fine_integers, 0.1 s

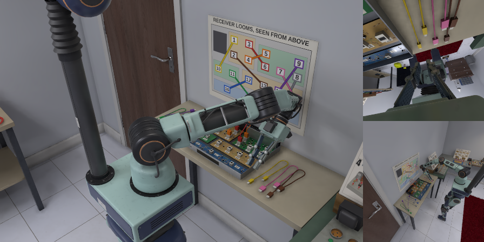R 473 -37 97, -71 2 -70, -4 -100 0, 21. Base. Camera -389 -675 991, 52 65 -55, 75 -66 -6
47265,-3738,9666,-28858,525,12075,2089,0,0,0

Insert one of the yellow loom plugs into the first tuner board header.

47265,-3738,7566,-28791,775,12047,2390,12,17,0
